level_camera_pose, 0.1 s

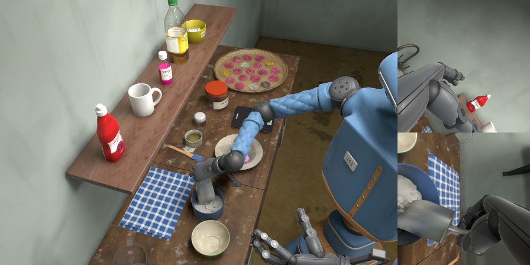R -55 1150 876, -20 78 59, -95 0 -32, 9, tips 16 33 123, 25 59 125, 6 58 124, -14 43 56. L 142 698 383, -46 -13 88, 88 1 47, 96, tips 17 13 122, 29 -106 124, 6 -107 125, -18 -107 121. Camera 1310, -4 72 70, 100 5 0
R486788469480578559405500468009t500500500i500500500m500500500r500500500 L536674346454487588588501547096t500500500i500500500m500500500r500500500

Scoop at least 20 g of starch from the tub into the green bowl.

R486791470485588545406501467000t504525490i499486495m500489495r500499501 L535674346454487588588501547096
